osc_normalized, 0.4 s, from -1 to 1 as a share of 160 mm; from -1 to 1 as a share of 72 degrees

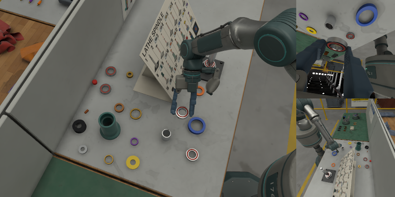R 431 -312 169, -1 67 -74, -100 4 5, 53. Base. Camera 589 120 1116, 1 -46 -89, -100 -2 1

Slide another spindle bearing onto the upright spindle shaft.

[-0.223, -0.519, 0.298, -0.010, 0.008, -0.262, -0.01, 0.000, 0.000, 0.000]
